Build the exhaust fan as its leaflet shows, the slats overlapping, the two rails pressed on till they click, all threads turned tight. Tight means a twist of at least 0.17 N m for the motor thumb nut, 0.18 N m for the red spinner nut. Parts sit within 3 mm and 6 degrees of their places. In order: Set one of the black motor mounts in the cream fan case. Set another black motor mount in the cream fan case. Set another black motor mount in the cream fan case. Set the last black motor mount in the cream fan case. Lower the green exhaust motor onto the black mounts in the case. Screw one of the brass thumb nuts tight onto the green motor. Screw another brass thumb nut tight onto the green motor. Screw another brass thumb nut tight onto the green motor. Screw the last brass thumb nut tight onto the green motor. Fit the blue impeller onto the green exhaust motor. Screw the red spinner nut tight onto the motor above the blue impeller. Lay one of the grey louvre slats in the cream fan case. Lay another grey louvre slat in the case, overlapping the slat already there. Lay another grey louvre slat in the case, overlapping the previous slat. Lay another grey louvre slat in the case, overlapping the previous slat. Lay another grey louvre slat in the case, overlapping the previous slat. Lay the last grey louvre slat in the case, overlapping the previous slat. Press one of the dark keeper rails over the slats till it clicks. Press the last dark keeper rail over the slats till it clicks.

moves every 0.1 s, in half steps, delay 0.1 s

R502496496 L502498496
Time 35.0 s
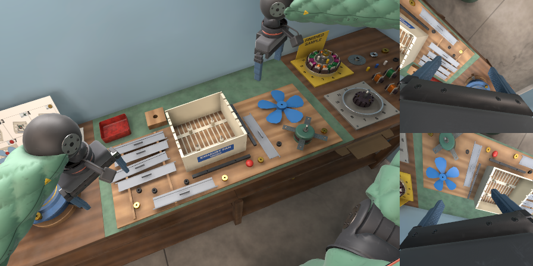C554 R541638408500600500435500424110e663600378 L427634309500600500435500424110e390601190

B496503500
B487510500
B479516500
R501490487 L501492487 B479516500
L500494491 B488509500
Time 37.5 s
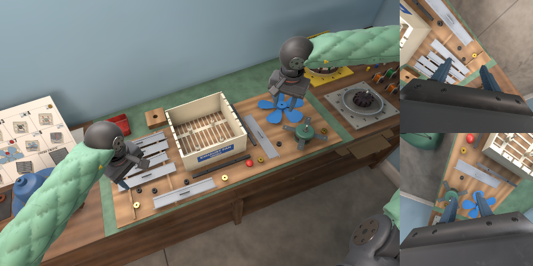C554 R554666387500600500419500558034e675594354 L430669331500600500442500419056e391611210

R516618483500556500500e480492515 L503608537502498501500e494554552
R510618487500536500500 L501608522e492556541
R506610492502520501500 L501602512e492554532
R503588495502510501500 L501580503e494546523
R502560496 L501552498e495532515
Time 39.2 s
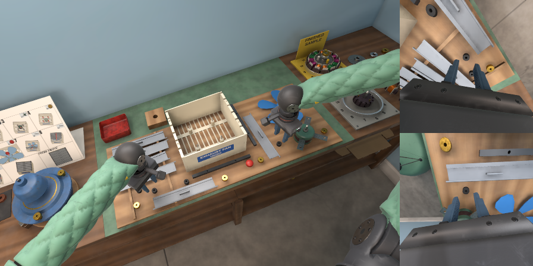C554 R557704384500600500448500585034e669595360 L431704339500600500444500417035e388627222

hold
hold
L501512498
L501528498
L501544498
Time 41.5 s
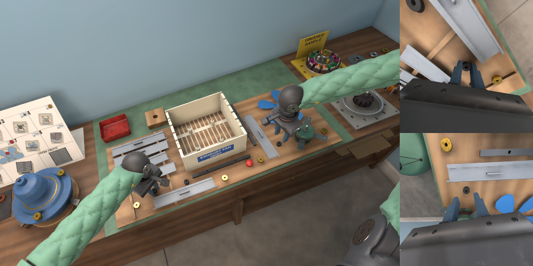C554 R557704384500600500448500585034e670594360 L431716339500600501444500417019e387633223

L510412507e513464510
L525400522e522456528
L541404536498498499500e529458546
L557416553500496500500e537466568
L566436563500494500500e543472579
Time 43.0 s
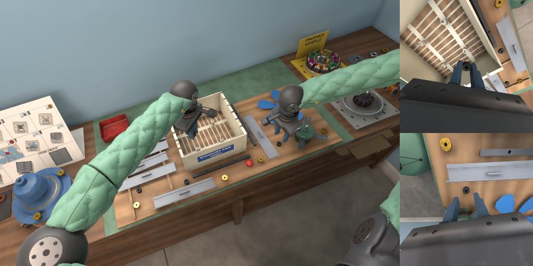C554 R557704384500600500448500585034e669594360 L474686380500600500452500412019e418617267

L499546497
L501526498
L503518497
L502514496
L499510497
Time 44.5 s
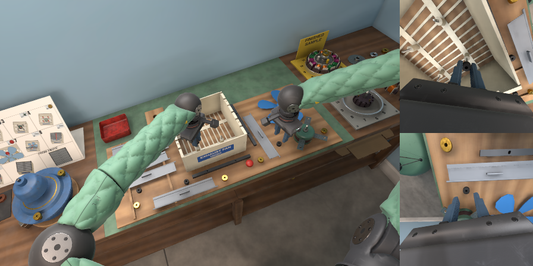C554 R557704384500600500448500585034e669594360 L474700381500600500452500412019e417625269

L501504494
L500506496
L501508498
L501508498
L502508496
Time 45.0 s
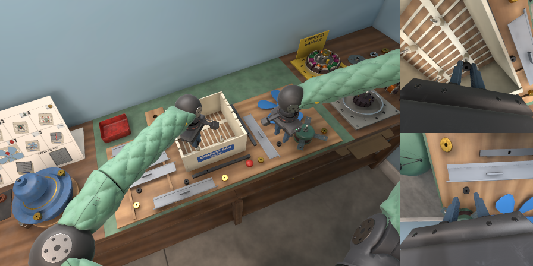C554 R557704383500600500448500585034e669594360 L474702381500600500452500412019e417625269

L500508496
L499508497
L501510498
L501510498
L502508496
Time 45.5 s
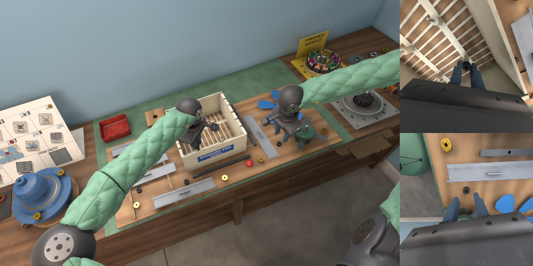C554 R557704383500600500448500585034e669594360 L474705381500600500452500412019e416627269

L500508496
L499508497
L501508498e509508513
L501508498
L502506496
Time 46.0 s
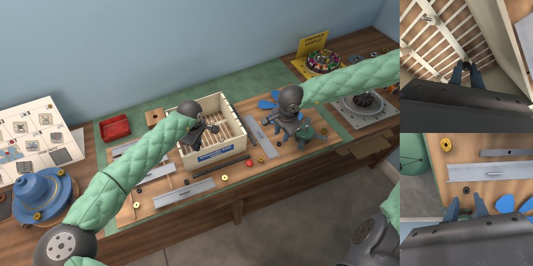C554 R557704383500600500448500585034e669594360 L474708381500600500452500412019e416628270

L500508496
L499508497
L499498497
hold
hold
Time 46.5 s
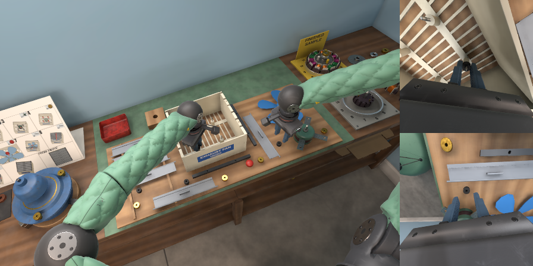C554 R557704383500600500448500585034e669594360 L474709381500600500452500412019e417628270

hold
hold
hold
L502498496500500500510
hold
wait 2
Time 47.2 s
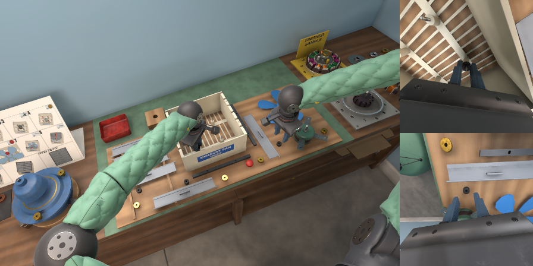C554 R557704384500600500448500585034e669594360 L474709381500600500452500412025e417628270

L499492497
L499478497
L500458496
L498426495
L493402492502502501500
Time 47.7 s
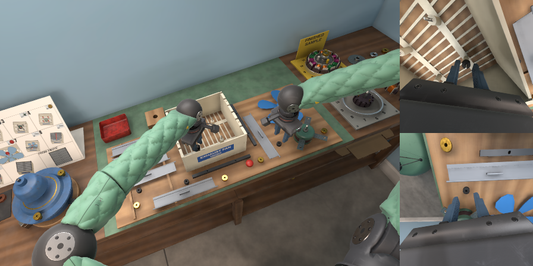C554 R557704384500600500448500585034e669594360 L474705380500600500452500412029e417627269

L476396480500508500500e497458477
L456402467500516500500
L429432450500524500500
L411466435500532500500
L402498431500534500500
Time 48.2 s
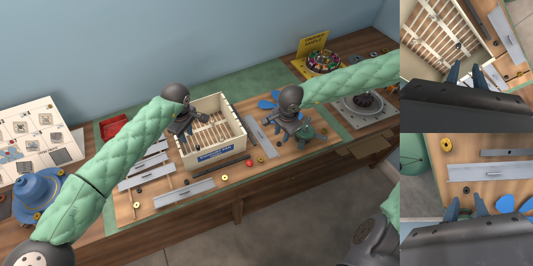C554 R557704383500600500448500585034e669594360 L465681374500600501442500418029e412616258

L404518432500534500500e447528434
L406530432499534502500e449532433
L406534431499534502500e451538434
L406540431500534500500e454544433
L409544434500532500500e459544435
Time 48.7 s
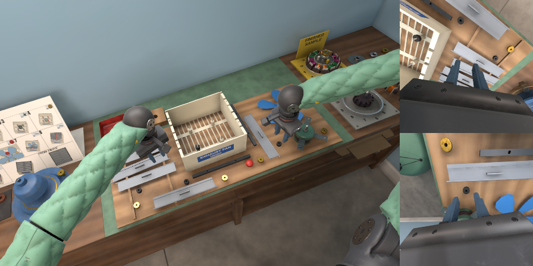C554 R557704384500600500448500585034e670594360 L438686356500600501419500441029e396623236

L410548437500532500500e464544439
L422548444500528500500
L442550458499520502500
L468544474499512502500
L488526488
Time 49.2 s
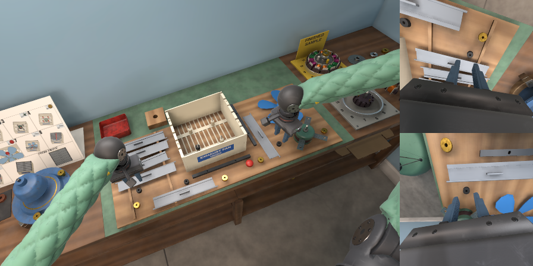C554 R557704383500600500448500585034e670595360 L417700341500600501407500464029e386633218

hold
L499498497500500500500
hold
hold
hold
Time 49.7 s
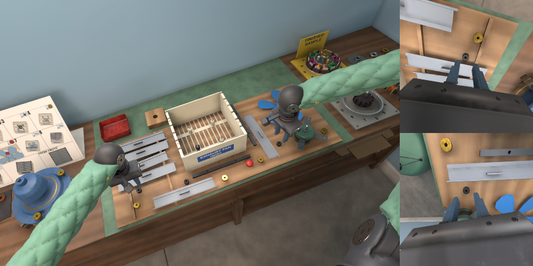C554 R557704384500600500448500585034e670595360 L415704340500600500406500467029e385635217

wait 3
L503498499
hold
hold
L499496497
hold
L501498498
L502510496
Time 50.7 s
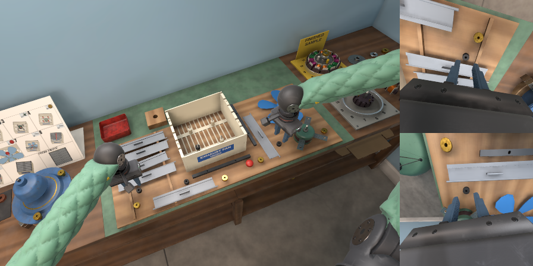C554 R557704384500600500448500585034e670595360 L415704340500600500406500467029e385635218

L502526496
L501542498
L503550499
L503542499e500520513
L502528496
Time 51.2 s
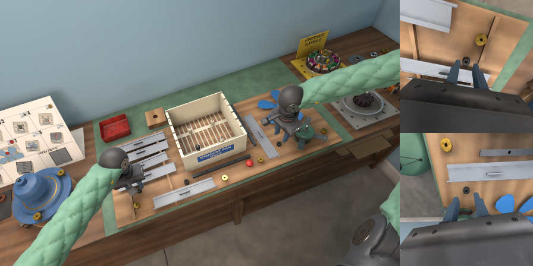C554 R557704384500600500448500585034e670595360 L415712340500600500406500467029e384639218

L500512496
L501504498
hold
hold
L499496497500500500482
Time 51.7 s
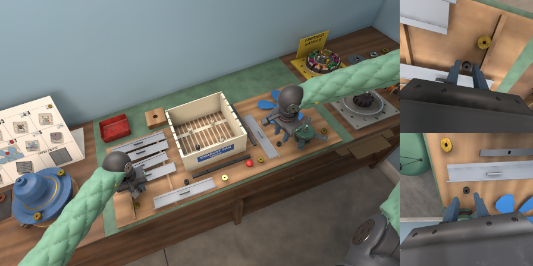C554 R557704383500600500448500585034e670595360 L416717340500600500406500467029e384641219

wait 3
L501498498
hold
hold
L501480498
L501458498
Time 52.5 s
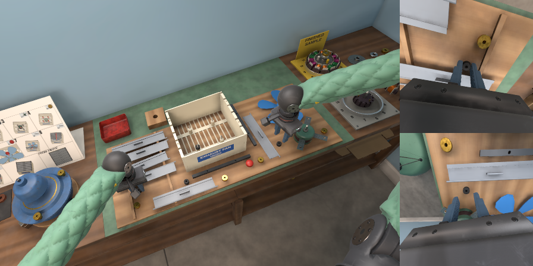C554 R557704384500600500448500585034e670595360 L415717340500600500406500467019e384641219

L508430506
L516410518
L534406542e525460551
L549418560e535462573
L560434576e542470590
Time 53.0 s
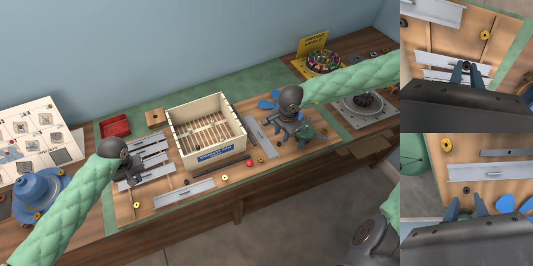C554 R557704383500600500448500585034e670595360 L419699345500600500406500467019e387632223

L563448584e546484596
L567458588e552490603
L568468586e556494603
L571472590e562498604
L571474590e568502602
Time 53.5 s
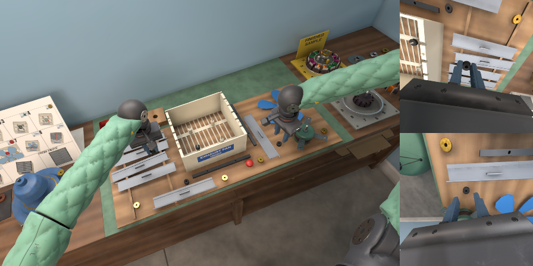C554 R557704384500600500448500585034e669594360 L437686368500600500406500467019e400625247

L572476593e576502603
L572478593
L570486592
L566498586
L554514569
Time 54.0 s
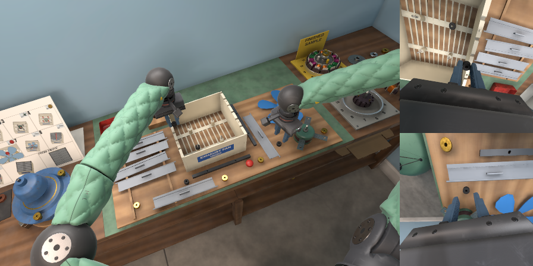C554 R557704384500600500448500585034e669594360 L456681394500600499406500467019e420625272

L539532549
L518550524
L506562505
L498550495
L498532495
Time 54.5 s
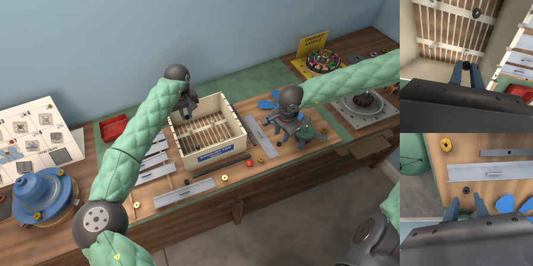C554 R557704383500600500448500585034e669594360 L465691406500600500406500467019e430632283

L501520498
L501516498e513514515
L501510498
L500504496
L500502496
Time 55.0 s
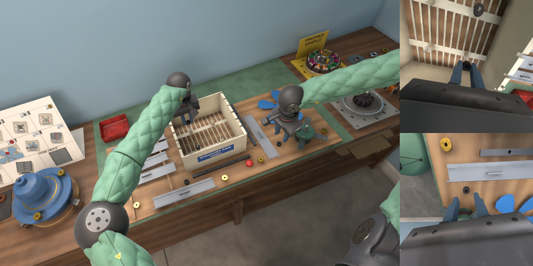C554 R557704384500600500448500585034e669594360 L465698406500600500406500467019e429634284

hold
hold
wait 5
L499498497
L499500497
L502502496
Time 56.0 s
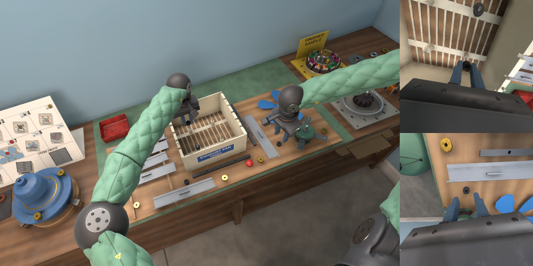C554 R557704384500600500448500585034e669594360 L465699406500600500406500467019e429635284

L502504496
L500506496
L499506497
L501506498
L502506496
